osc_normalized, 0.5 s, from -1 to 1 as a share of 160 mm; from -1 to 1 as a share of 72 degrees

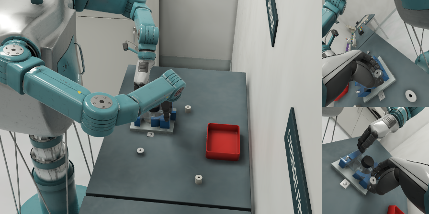R 472 -42 71, 0 -1 -100, -7 100 -1, 27, tips 16 26 124, 24 67 125, 6 68 125. L 368 47 72, 0 1 -100, -1 100 1, 28, tips 14 -25 125, 24 -68 125, 6 -68 125. Base. Camera 600 -1296 1062, -9 79 -61, 99 12 0

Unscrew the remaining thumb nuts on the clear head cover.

[-0.010, 0.003, 0.002, 0.000, 0.000, -0.621, 0.42, 0.000, 0.000, 0.000, -0.006, 0.009, 0.000, 0.000, 0.000, 0.000, 0.003, -0.003, 0.001, 0.000, 0.000, -0.631, 0.41, 0.000, 0.000, 0.000, -0.006, -0.003, 0.000, 0.000, 0.000, 0.000, 0.000, 0.000, 0.000]
